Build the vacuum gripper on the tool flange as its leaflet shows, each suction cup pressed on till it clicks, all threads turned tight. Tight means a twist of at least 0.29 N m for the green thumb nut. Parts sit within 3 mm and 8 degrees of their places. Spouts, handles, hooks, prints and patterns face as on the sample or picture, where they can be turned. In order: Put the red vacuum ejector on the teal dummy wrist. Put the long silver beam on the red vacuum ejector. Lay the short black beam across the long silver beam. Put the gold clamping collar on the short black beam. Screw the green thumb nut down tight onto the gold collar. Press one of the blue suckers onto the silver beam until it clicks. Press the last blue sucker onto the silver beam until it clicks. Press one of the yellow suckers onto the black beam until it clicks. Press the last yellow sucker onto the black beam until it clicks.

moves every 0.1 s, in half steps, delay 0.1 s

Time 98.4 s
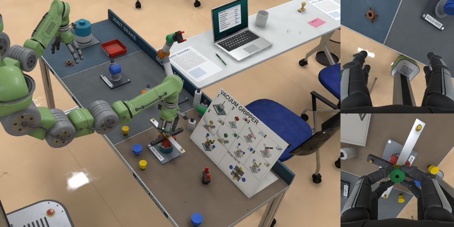C544 R525815554500600500444500417013t519485645i518514645m482514645r482486645e461758510 L398804662502600501588499452126t518574647i518426647m482426647r482574647e368760592

R499496498500608500500
R499496498500608500500
R499496498500608500500
R499496498502608500500
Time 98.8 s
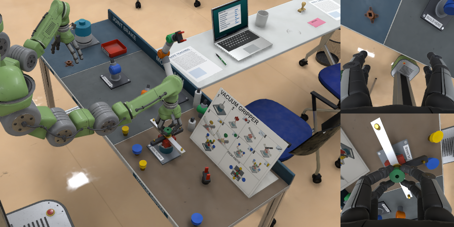C544 R525815554500600500400500492013t519485645i518514645m482514645r482486645e461761511 L398804662502600501588499452126t518574647i518426647m482426647r482574647e368760592

R497496497500608498500
R497496497500608500500
R499496498500608500500
R499496496500610500500
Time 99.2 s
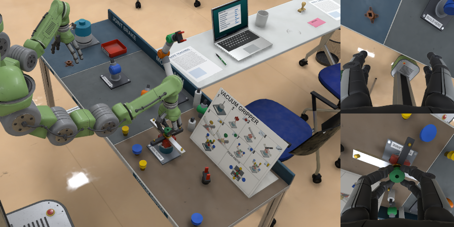C544 R525816554500600500425500566013t519485646i518514645m482514645r482486645e461763511 L398804662502600501588499452126t518574647i518426647m482426647r482574647e368760592

R497496495500610500500
R497496497502608500500
R497496497502608500500
R497496497500608500500
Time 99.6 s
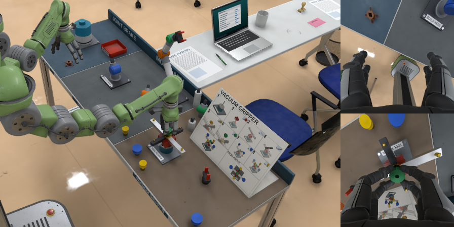C544 R525816554500600500485500599013t519485646i518514645m482514645r482486645e461764511 L398804663502600501588499452126t518574647i518426647m482426647r482574647e368760592

R497496497500608500500
R497496497500608498500
R497496497500610498500
R497494497500608500500
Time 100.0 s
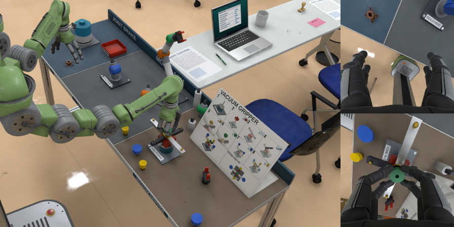C544 R525816554501600500561500579013t519485645i518514645m482514645r482486645e461765511 L398804662502600501588499452126t518574647i518426647m482426647r482574647e368760592

R497494497502608500500
R497496497502608500500
R497494497500602500500
R497494497500564500500
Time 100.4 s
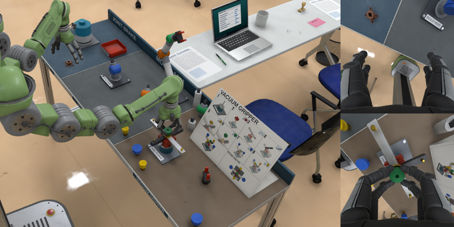C544 R525816554500600500600500503013t519485645i518514645m482514645r482486645e462765511 L398804662502600501588499452126t518574647i518426647m482426647r482574647e368760592

R499494498500524498500
hold
hold
hold
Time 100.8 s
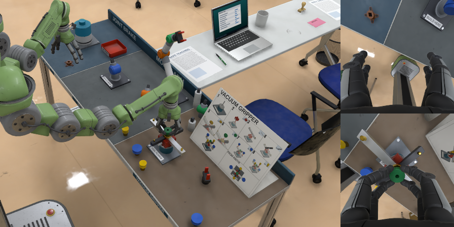C544 R525816554500600500600500493013t519485646i518514645m482514645r482486645e461766511 L398804662502600501588499452126t518574647i518426647m482426647r482574647e368760592

hold
hold
R499492498
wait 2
R499492498500492500500t500505498i500492497m500492497r500508497
R499492498500482500500t500501500i500500501m500500501r500501500
R497492497500462500500t500499500i500501500m500501500r500499500
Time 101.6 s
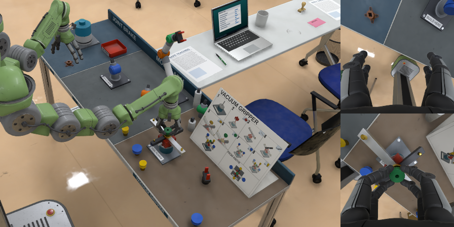C544 R525815554500600500600500497014t519485646i518514646m482515645r482485646e462765511 L398804662502600501588499452126t518574647i518426647m482426647r482574647e368760592

R497492497500442500500t500498500i500501500m500502500r500499500
R497496497500420500500t500498500i500501499m500502499r500499499
R497500497500402500500t500497500i500502499m500503500r500499499
R499502498500394500500t500496500i500502499m500504500r500498499
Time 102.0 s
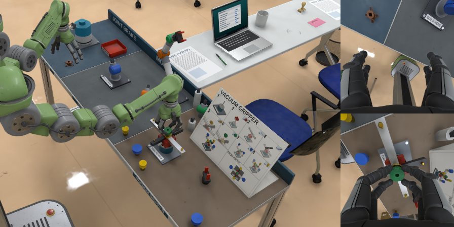C544 R525814554501600500585499553019t519482646i518517646m482517646r482482646e462765511 L398804662502600501588499452126t518574647i518426647m482426647r482574647e368760592

R499500498500392502500t500498500
R499498498500392502500m500501500r500499500
R497498495500392500500i500501500r500499500
R497500495500392500500t499499500i500502500m500501500r500498500
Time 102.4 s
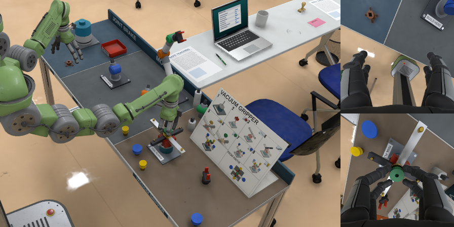C544 R525814554500600500521500598023t519480646i518519646m482520646r482481645e462764511 L398804662502600501588499452126t518574647i518426647m482426647r482574647e368760592

R497500495500394500500i500502501r500498501
R499498498500392500500t499498501i500502501m500502501r500498501
R499498498500392500500
R499498498500392500500i500501500
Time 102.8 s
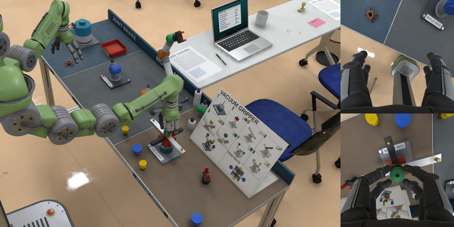C544 R525815554500600500445500584027t518478647i518521646m482522646r482478646e462762511 L398804662502600501588499452126t518574647i518426647m482426647r482574647e368760592

R499498498500392500500
R499498498500392500500
R497498497500392500500
R497498497500394500500
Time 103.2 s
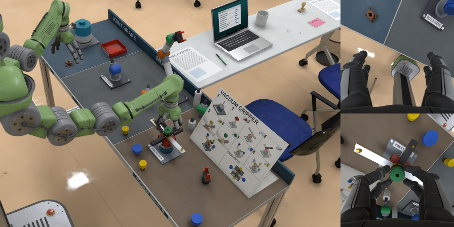C544 R525815554500600500404500529028t518478647i518522646m482522647r482478646e462761511 L398804662502600501588499452126t518574647i518426647m482426647r482574647e368760592

R499498498500394498500
R499498498500392498500
R499498498500392500500
R499500496500392500500
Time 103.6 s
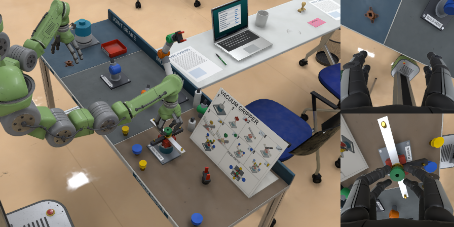C544 R525815554500600500418500443028t518478647i518522646m482522647r482478646e461759510 L398804662502600501588499452126t518574647i518426647m482426647r482574647e368760592

R499498496500394500500
R497498497500392500500
R499498498500392500500
R499500498500392500500
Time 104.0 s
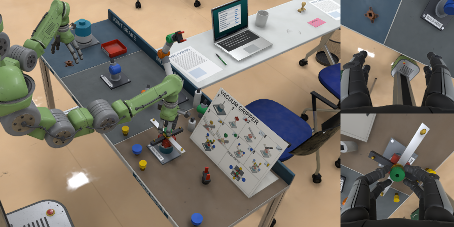C544 R525815554500600500473500404028t518478647i518522646m482522647r482478646e461757510 L398804662502600501588499452126t518574647i518426647m482426647r482574647e368760592

R499498498500392500500
R497498497500392500500
R497498497500394500500
R499498496500394500500
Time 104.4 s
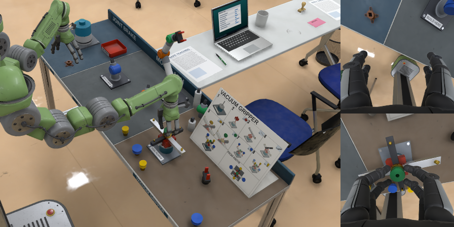C544 R525815554500600500550500414028t518478647i518522646m482522647r482478646e461754510 L398804662502600501588499452126t518574647i518426647m482426647r482574647e368760592

R499498496500398500500
R499500498500420500500
R499502498500450500500
R499500498500476500500
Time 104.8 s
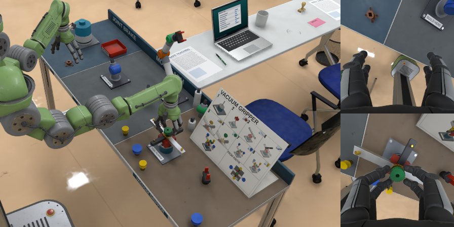C544 R525815554500600500592500462028t518478647i518522646m482522647r482478646e461752510 L398804662502600501588499452126t518574647i518426647m482426647r482574647e368760592

R499500498502492500500
hold
hold
hold
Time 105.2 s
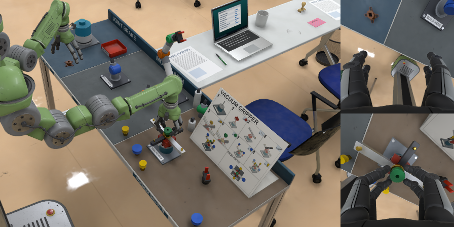C544 R525815554500600500595500468028t518478647i518522646m482522647r482478646e461751510 L398804662502600501588499452126t518574647i518426647m482426647r482574647e368760592

hold
R499500498
R499502496
hold
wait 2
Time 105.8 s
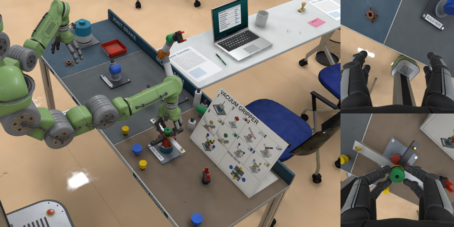C544 R525816554500600500595500468028t518478647i518522646m482522647r482478646e461752510 L398804662502600501588499452126t518574647i518426647m482426647r482574647e368760592

R497498497500516500500t500506500i500496500m500495500r500505500
R497498497500534500500
R499500498500552500500t500506500i500496500m500495500
R499500498500568500500i500496500m500496500r500504500
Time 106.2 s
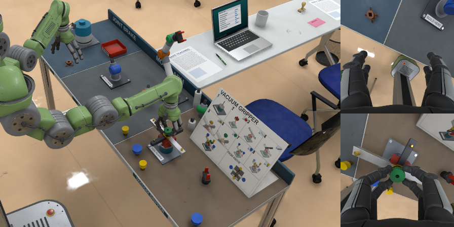C544 R525816554500600500585500448020t518483647i518519646m482518647r482482646e461753510 L398804662502600501588499452126t518574647i518426647m482426647r482574647e368760592

R499498498500588500500t500504499i500497499m500496499r500503499
R499498498500602500500t500509497i500491497m500489496r500509497
R499498496500608500500t500511495i500488495m500485494r500512495
R499498496500608500500i500489496
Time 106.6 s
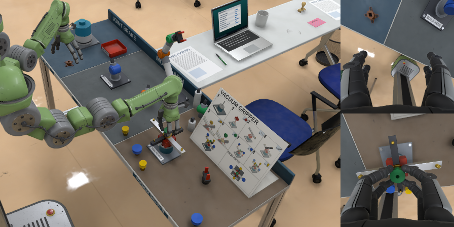C544 R525816554500600500540500408015t518485647i518516646m482516646r482485646e461755510 L398804662502600501588499452126t518574647i518426647m482426647r482574647e368760592

R497496495500608500500t500508497i500491497m500489496r500509497
R497496497500610498500t500508497i500490497m500488495r500511496
R497496497500610498500t500511496i500487495m500485494r500514495
R497496497500604500500t500512495i500486494m500484493r500515494
